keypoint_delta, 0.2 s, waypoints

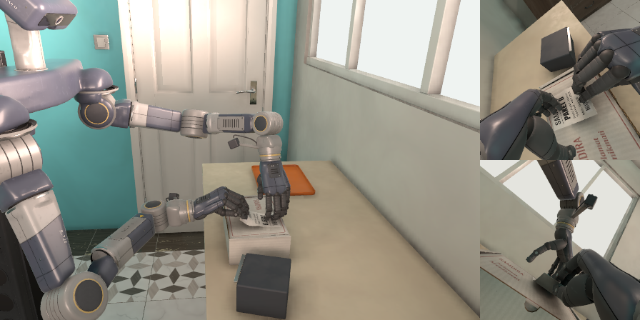R 16 488 878, 84 52 12, 51 -85 10, 0, tips 15 41 123, 21 52 125, 4 52 125, -12 46 121, -27 49 109. L 79 491 918, -8 95 29, -27 -30 91, 68, tips 15 -5 124, 21 -87 125, 4 -89 125, -12 -89 122, -28 -91 109. Base. Camera 599, 1 36 93, 100 -2 0

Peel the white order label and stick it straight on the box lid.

R500499500500500500500500500t500512496i499491496m500496498r500501500l499501500 L500504501498498505500502497t500500500i500498499m500500500r500500500l500500500 B500501500
